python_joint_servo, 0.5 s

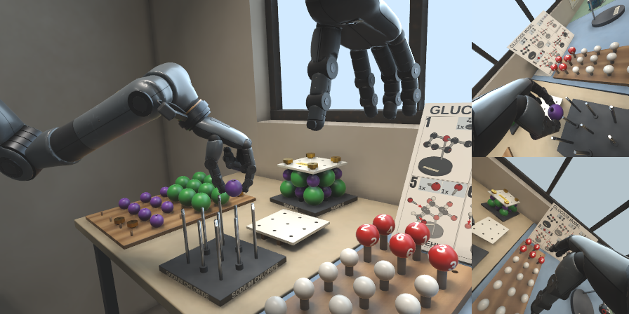R joints -5 135 -15 134 65 -21 72, 502 -341 292, 0 0 -100, 100 0 0, 96, tips 17 -13 122, 29 106 123, 6 107 125, -18 107 121. L joints 26 12 -46 105 11 -77 27, 527 -64 149, 0 -1 -100, -85 52 -1, 14, tips 18 -26 123, 25 -67 125, 6 -45 63, -14 -43 57. Torso joints 735. Base. Camera 174 -570 329, 57 80 -20, 80 -59 -8
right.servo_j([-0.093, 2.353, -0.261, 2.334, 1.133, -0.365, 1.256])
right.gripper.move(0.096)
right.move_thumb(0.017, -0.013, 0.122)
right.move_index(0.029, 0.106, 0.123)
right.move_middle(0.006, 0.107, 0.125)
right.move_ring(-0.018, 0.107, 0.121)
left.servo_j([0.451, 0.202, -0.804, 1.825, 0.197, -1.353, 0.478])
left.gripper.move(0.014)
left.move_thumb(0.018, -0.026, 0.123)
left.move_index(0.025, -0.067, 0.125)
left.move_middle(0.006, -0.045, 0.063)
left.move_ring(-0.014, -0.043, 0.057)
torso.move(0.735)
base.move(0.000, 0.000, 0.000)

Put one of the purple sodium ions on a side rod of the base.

left.servo_j([0.441, 0.203, -0.813, 1.802, 0.192, -1.328, 0.476])
left.gripper.move(0.000)
left.move_thumb(0.021, -0.041, 0.119)
left.move_index(0.024, -0.051, 0.120)
left.move_ring(-0.013, -0.043, 0.057)
